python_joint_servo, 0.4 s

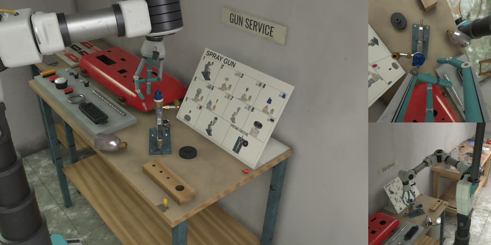R joints 97 26 -108 100 102 -79 -50, 526 -61 158, -17 -3 -98, -51 86 6, 62, tips 0 53 154, 26 15 200, -25 15 200. Torso joints 470. Base. Camera -130 -1076 814, 53 65 -54, 78 -63 0
arm.servo_j([1.693, 0.449, -1.890, 1.748, 1.786, -1.379, -0.874])
arm.gripper.move(0.062)
arm.move_thumb(0.000, 0.053, 0.154)
arm.move_index(0.026, 0.015, 0.200)
arm.move_middle(-0.025, 0.015, 0.200)
torso.move(0.470)
base.move(0.000, 0.000, 0.000)

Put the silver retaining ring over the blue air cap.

arm.servo_j([1.594, -0.023, -2.038, 1.260, 1.786, -1.591, -0.240])
arm.move_index(0.025, 0.015, 0.200)
arm.move_middle(-0.025, 0.015, 0.199)
base.move(0.000, 0.000, -0.001)
